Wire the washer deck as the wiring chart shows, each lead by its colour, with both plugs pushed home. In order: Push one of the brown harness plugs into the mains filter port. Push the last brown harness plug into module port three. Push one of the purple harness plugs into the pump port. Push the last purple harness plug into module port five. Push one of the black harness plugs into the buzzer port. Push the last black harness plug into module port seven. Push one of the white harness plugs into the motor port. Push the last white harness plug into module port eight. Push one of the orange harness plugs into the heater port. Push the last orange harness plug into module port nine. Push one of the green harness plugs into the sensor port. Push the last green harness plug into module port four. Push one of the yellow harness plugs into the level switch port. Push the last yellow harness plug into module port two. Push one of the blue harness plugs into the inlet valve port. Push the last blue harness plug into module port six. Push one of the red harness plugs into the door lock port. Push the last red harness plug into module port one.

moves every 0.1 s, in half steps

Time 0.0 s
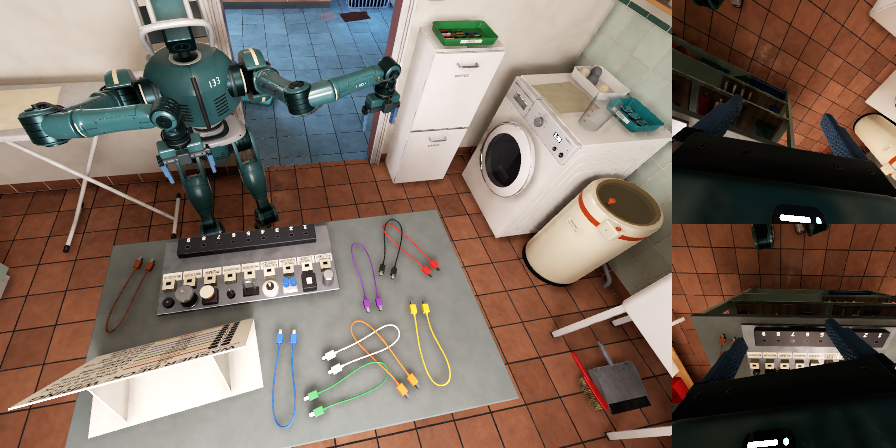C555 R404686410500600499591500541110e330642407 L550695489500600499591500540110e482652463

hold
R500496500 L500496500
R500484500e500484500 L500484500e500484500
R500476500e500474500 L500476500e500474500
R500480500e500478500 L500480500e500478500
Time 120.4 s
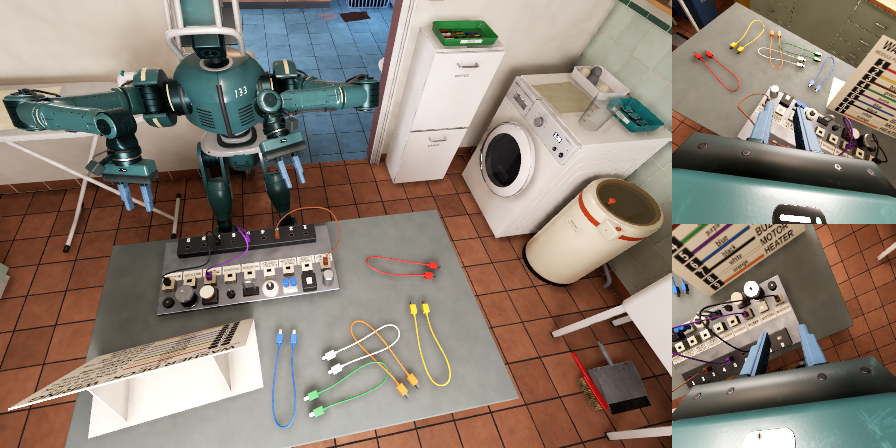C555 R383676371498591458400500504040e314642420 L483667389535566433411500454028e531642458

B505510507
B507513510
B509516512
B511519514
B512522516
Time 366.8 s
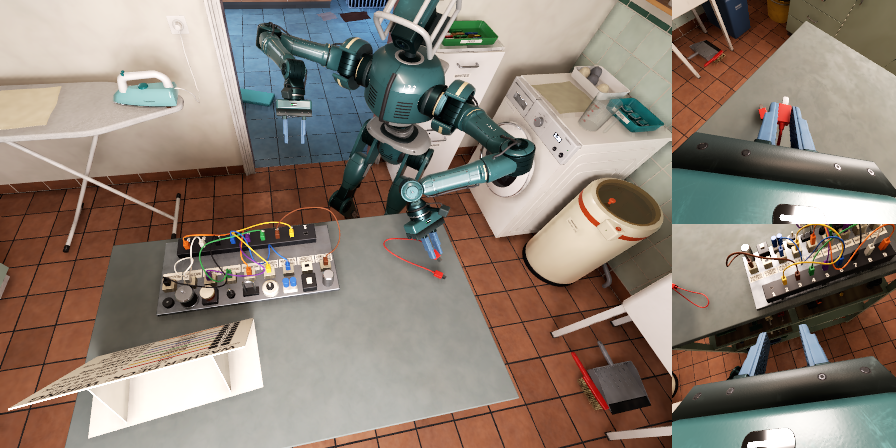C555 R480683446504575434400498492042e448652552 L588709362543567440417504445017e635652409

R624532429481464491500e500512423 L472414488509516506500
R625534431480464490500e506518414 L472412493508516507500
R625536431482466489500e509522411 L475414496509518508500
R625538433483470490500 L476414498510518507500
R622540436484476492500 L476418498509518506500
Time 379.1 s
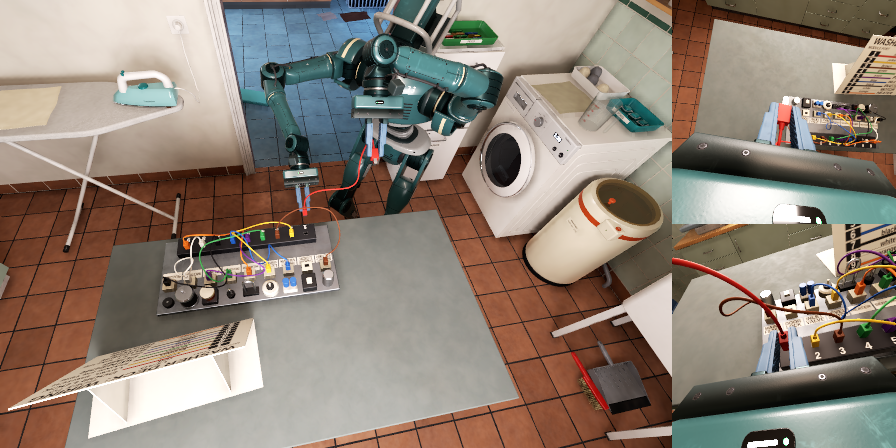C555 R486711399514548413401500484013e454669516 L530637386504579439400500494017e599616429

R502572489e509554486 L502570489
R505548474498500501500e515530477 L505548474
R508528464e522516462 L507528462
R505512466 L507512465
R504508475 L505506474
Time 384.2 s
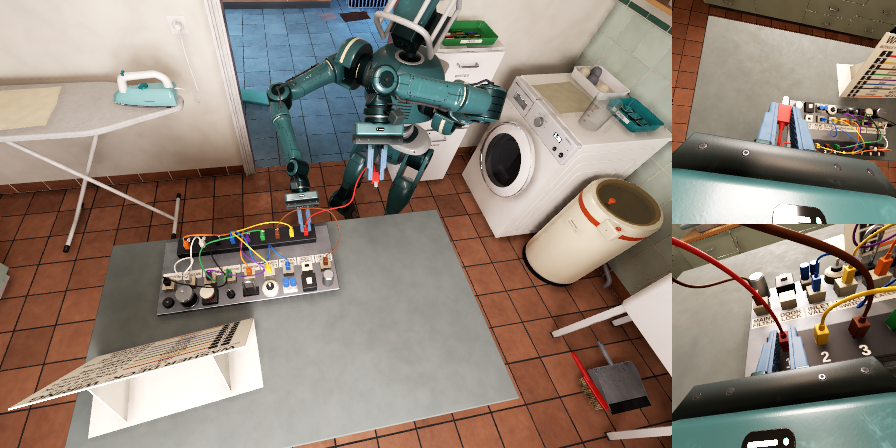C555 R487728392515544412402499483013e459684509 L532646378503580440400499495017e602622422

hold
R498518501
R498512501
R500504500507502500500
R500498500
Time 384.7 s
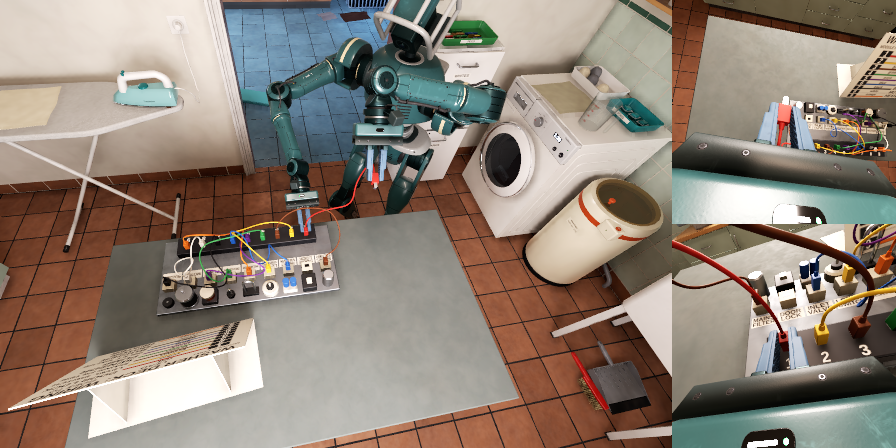C555 R487728391515546413401500483013e459682509 L532647377503580440400500495017e602622422

hold
hold
R500506503
R500514503
R500520503
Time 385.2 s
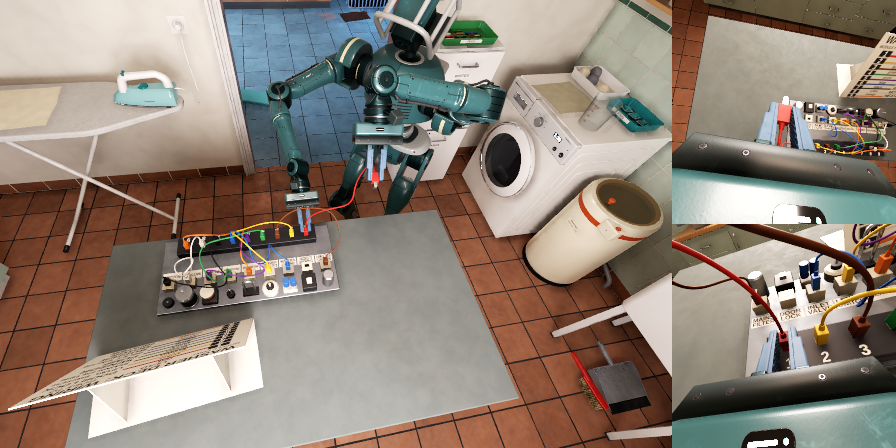C555 R487728391515546412401500483013e459683509 L532646378503580440400499495017e602622422

R500524503
R500526503
R498524501506500501500
R498518501
R498510501
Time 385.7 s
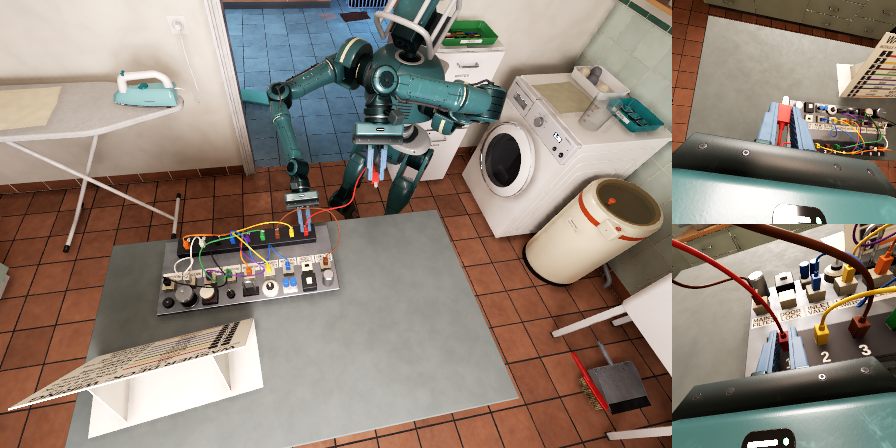C555 R487728392515545412401500483013e459683509 L532646378503580440400499495017e602622422

R498508501e501484492
hold
hold
hold
R500508503503500500515
hold
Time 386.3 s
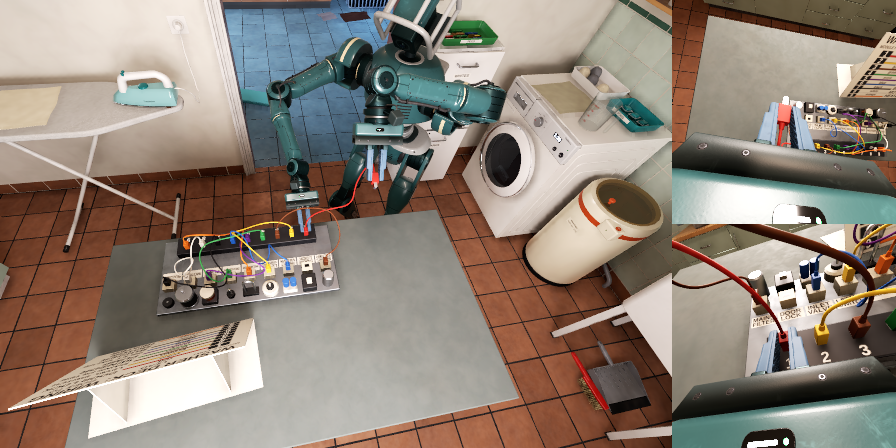C555 R487728391515546413401500483014e459681508 L532646377503580440400499495017e602622422

hold
hold
R501496504
R498488514
R492478530 L500502500502500499500
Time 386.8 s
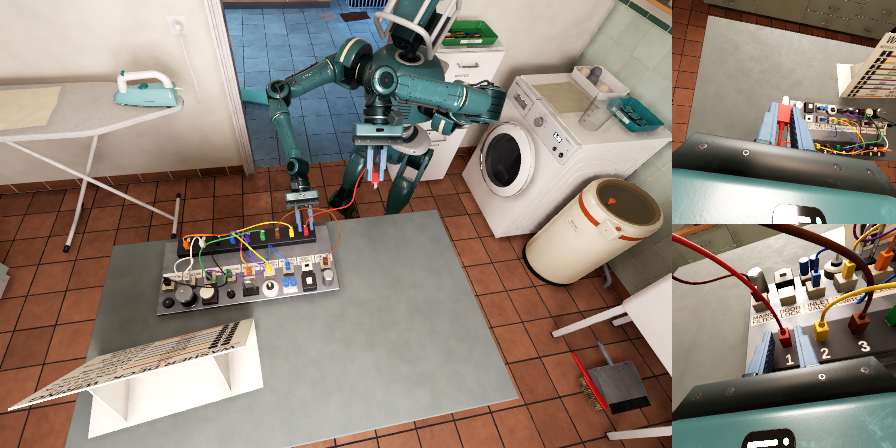C555 R487728393515547413401500483028e458681510 L532646377503580440400500495017e602622422

R490468547 L500504500503498500500
R480464564504504502500 L497516502510490503500
R469464580507508502500e464468573 L491536504523478508500
R457466591512512503500 L485556506534468512500
R449470597515516504500 L480568507539460516500
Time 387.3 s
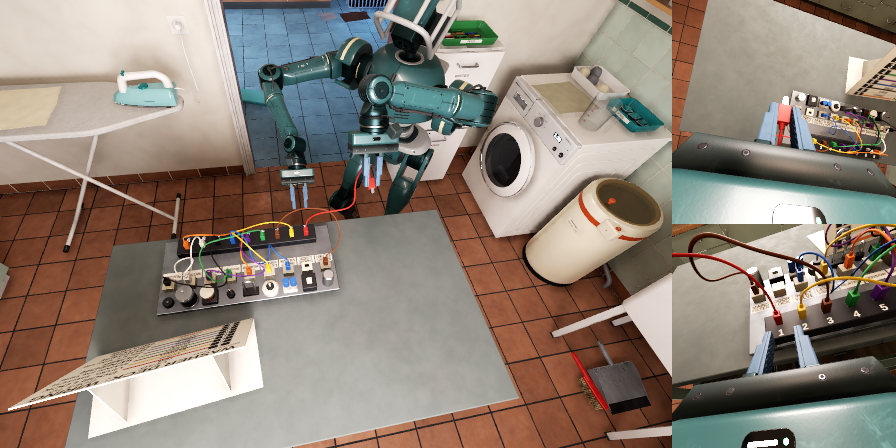C555 R480719412509551415401499489028e450674527 L530654378506589454402496480017e597625421

R448470595516518505500 L477572509540456520500
R446468589518518504500 L471576511538452522500
R445466580518520504500e492454568 L465576510534448522500
R445468570518522504500e497458557 L462576508531448522500
R446466562518522501500e502466543 L458576506528446524500
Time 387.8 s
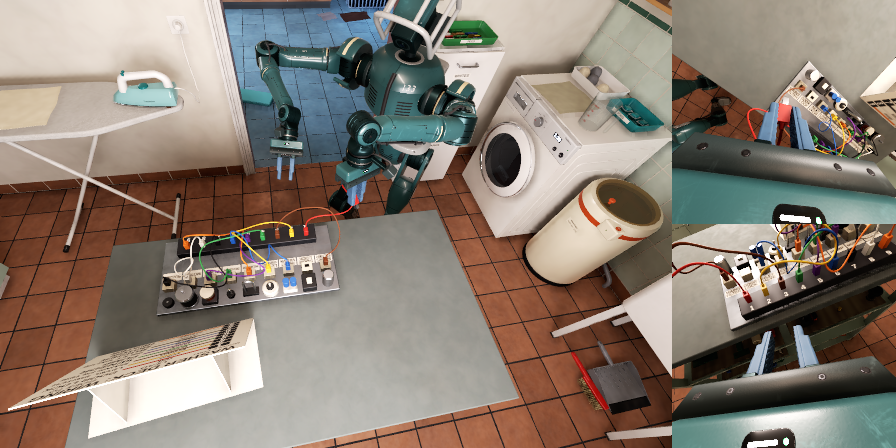C555 R466710435492563423400495507028e446664547 L522674381501599488423493437017e588637417

R449468555520524500500 L455574503525444524500
R451468551517524500500 L450570497523444525500
R455468550516524498500 L446566490520444527500
R458470551516522495500 L443562483517446530500
R462470553515522494500 L442558471514446532500
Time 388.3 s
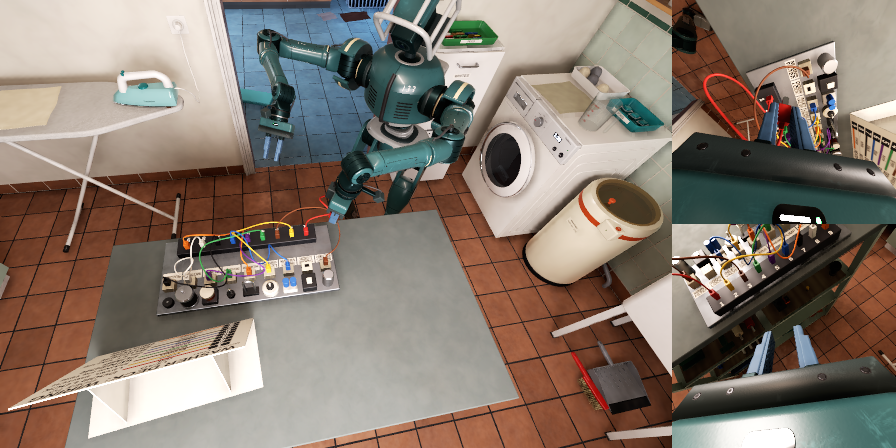C555 R454701449478575437404494527028e447659556 L508692380478597504467497406017e585650414

R465472558512522493500 L439554461512446536500
R471476561510520490500 L436548450507448540500
R477480559507518490500e508496544 L442548448501454539500
R481482551507514492500e507496537 L453554453498462534500
R489490535505510494500e505500524 L470564465498474524500
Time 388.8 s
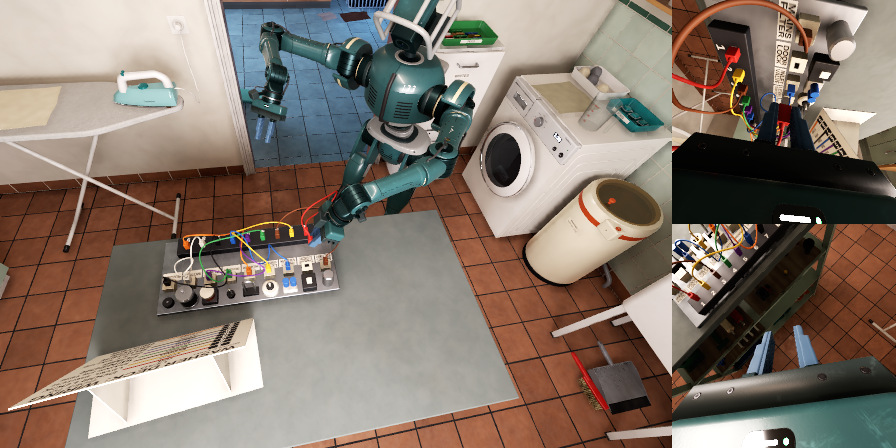C555 R446695465474581448410499543028e449658567 L492707368448585494512500401017e585662411

R495496516e503502510 L486576481498488511500
Re501498502 L495572494498498504500
L499556498
L502532499
L501514502
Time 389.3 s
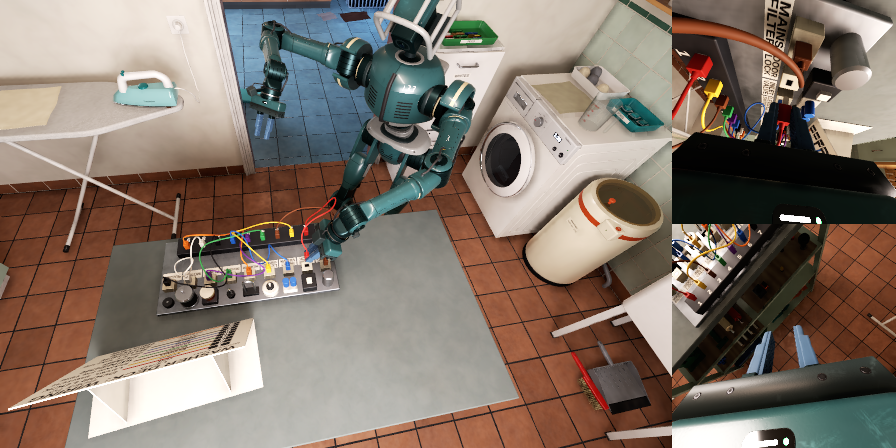C555 R446694467475582449411500545028e449658568 L490723365443582491517500401017e585671411

hold
L500500500
hold
hold
L500514500
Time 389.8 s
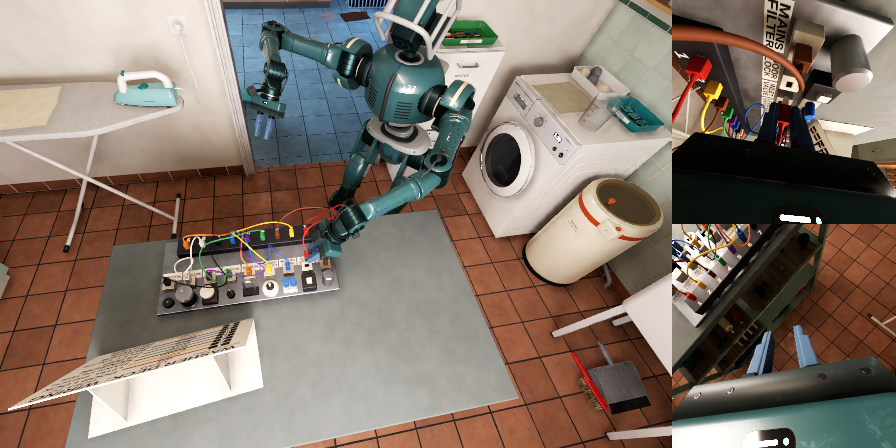C555 R446694467475582449411500545028e449658568 L490723365443582491517500401017e585671411

L499526498
L498530497
L499524496
L500520500
L500516500
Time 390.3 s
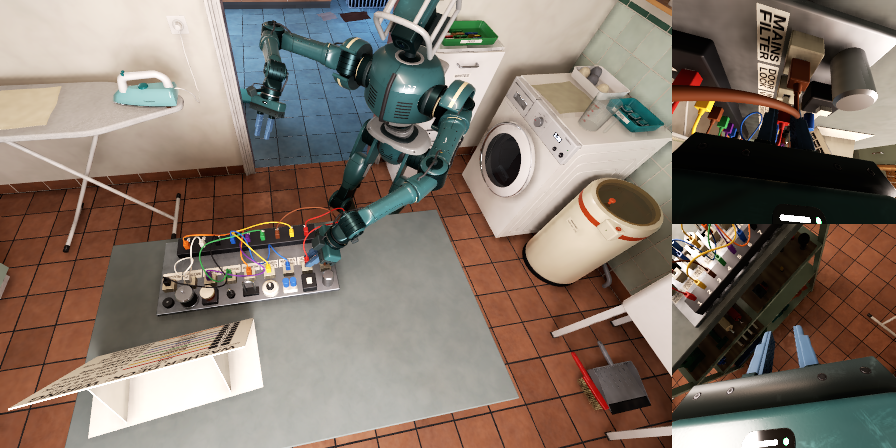C555 R446694467475582449411500545028e449658568 L490730365443582491517500401017e583675412

L500514500
L500514503
L500512500
hold
hold
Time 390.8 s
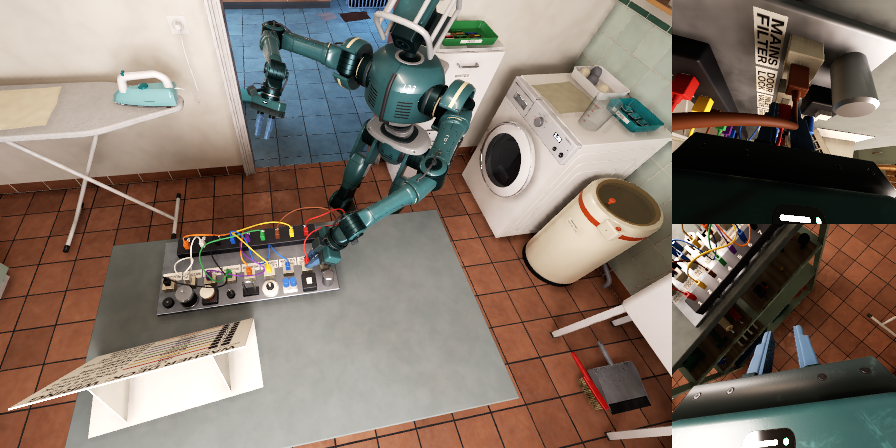C555 R446694467475582449411500545028e449658568 L490731365443581490517500401017e583676412

L500518500
L500520500
L500526500
L500532500
hold
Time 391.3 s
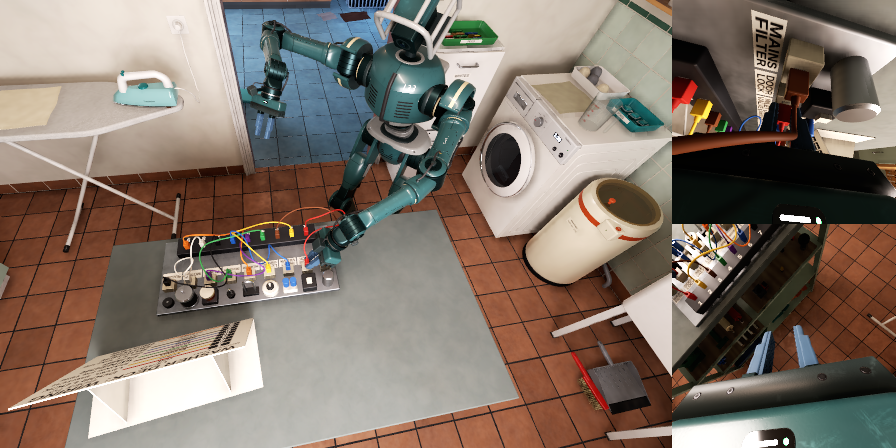C555 R446694467475582449411500545028e449658568 L490732365442581490517500401017e583677413

L500524500
hold
hold
L500516500
L500508500
L500502500
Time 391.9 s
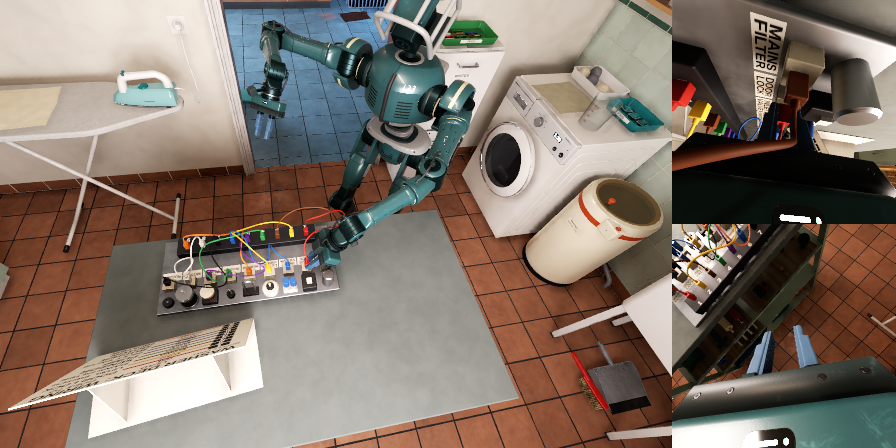C555 R446694467475582449411500545028e449658568 L490733365443581491517500401017e582677413

L500496500
hold
hold
L500496500500500500510
L501496502500500500509
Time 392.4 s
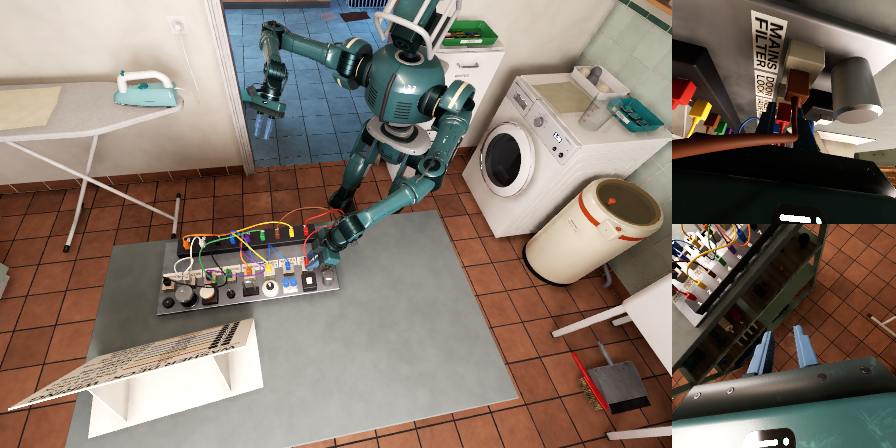C555 R446694467475582449411500545028e449658568 L490732365443582491517500401027e582677413

L501498502
hold
L500498500
L503490500
L510478500
L517458500
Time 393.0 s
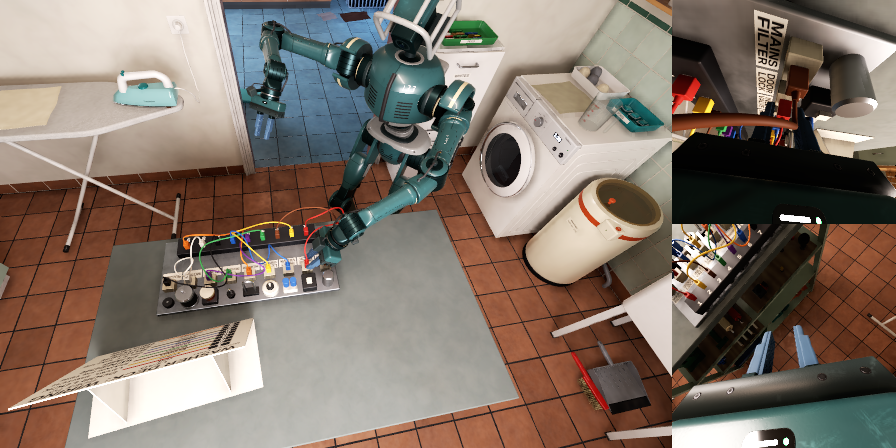C555 R446694467475582449411500545028e449658568 L491730365443582491517500401026e584675412

L522440499
L524424492
L525416487
L523410483
L521408482
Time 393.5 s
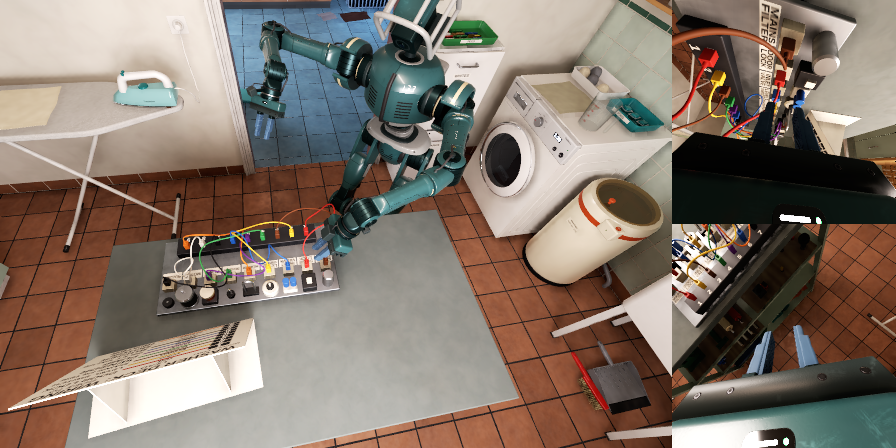C555 R446694467475582449411500545028e449658568 L497710362443582490517500401026e592664409

L522408479
L521414482
L516434488
L510456493
L504480495
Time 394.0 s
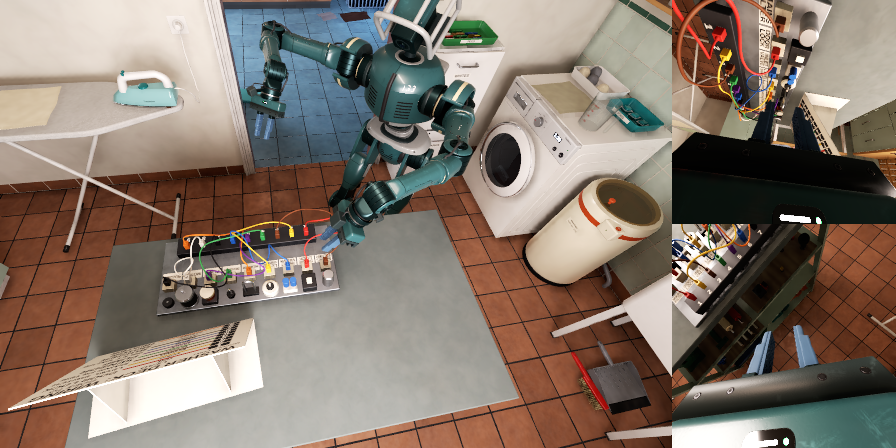C555 R446694467475582449411500545028e449658568 L502690358443582491516500401026e592656410

L500492497
hold
hold
hold
hold
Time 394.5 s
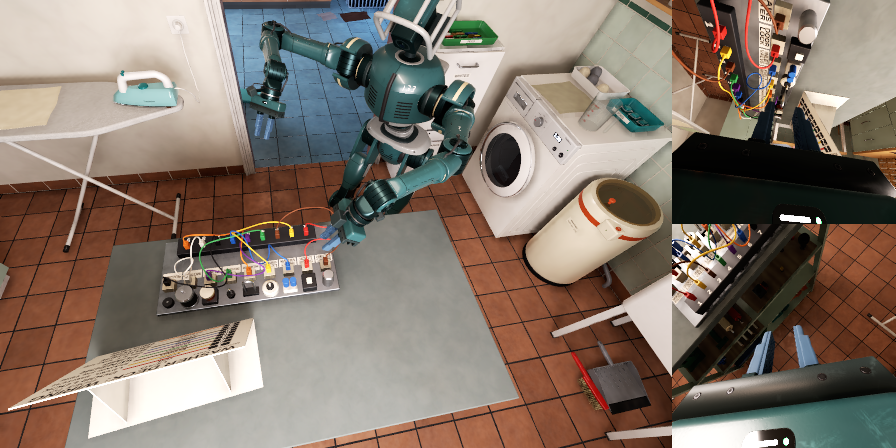C555 R446694467475582449411500545028e449658568 L502689358443582491516500401026e591655410

L507498510499510496514
L517496523499520488500
L528490539499534481500
L539488550495546474500
L546486556492554472500
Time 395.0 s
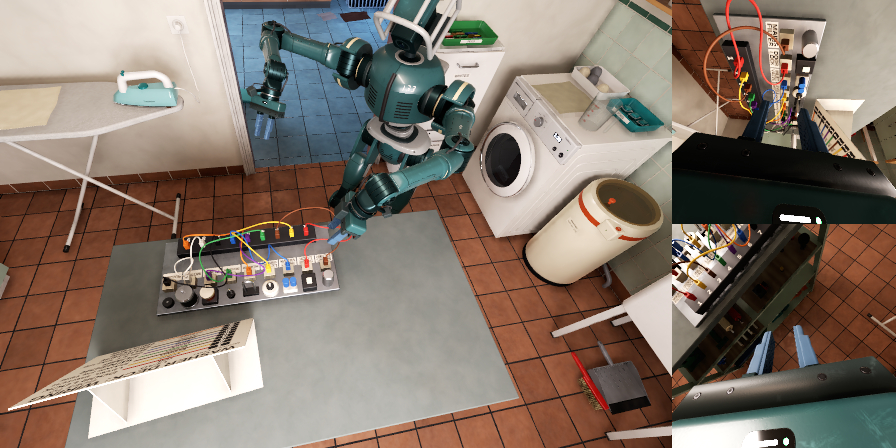C555 R446694467475582449411500545028e449658568 L508687366454589501492497400040e592652410

L547488557489556471500
L547488555487556472500
L548490552485556473500
L547490550482556476500
L545492549479556478500e536472501
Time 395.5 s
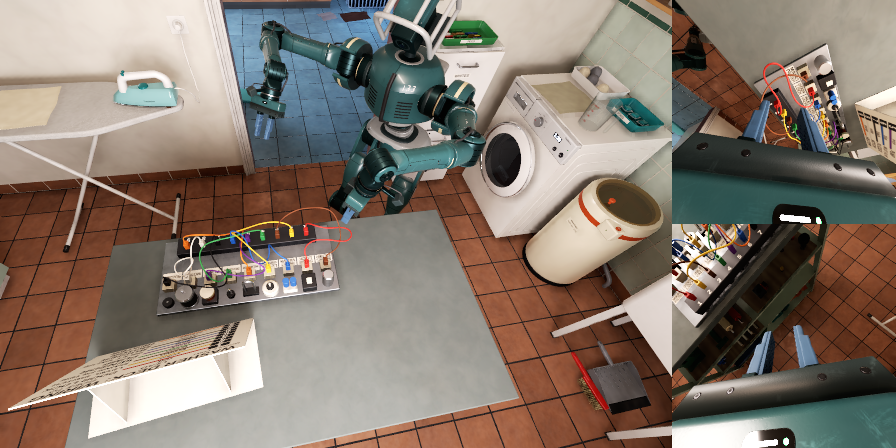C555 R446694467475582449411500545028e449658568 L521684380479598505442492419040e598647410

L546494546477556479500
L545494544477556482500
L541494542478556484500
R500500500 L538494539477554485500
L536494538475556486500
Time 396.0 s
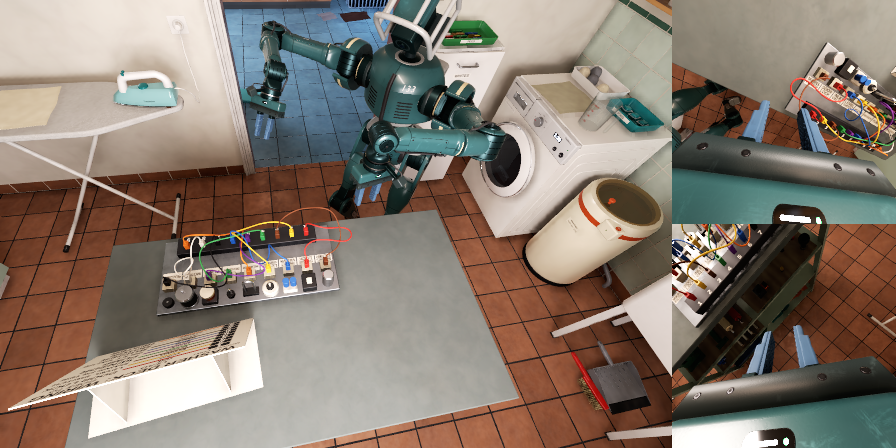C555 R446694467475582449411500545028e449658568 L532683392494599490408490461040e609641410

L533494538475556486500
L530494538475556489500
L527492537474556492500
L524492537475554493500
L522492533476550495500
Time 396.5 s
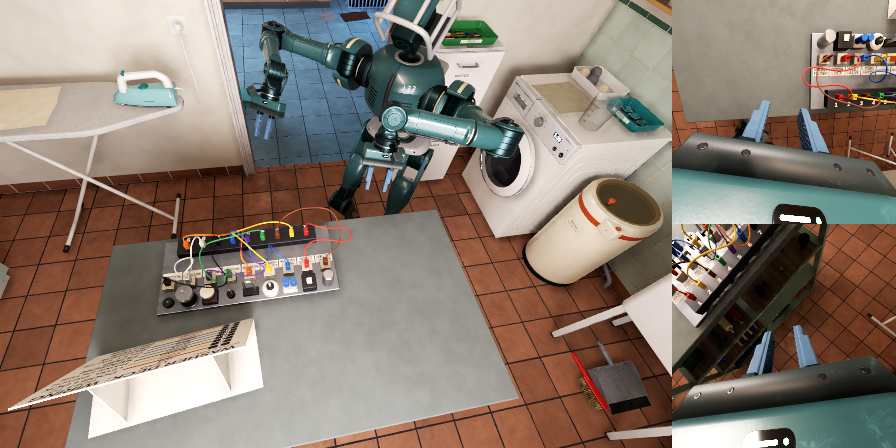C555 R446694467475582449411500545028e449658568 L540681401493595470401495509040e620639411

L516494525480540497500
L510496517487528499500
L504498509493514500500
hold
hold
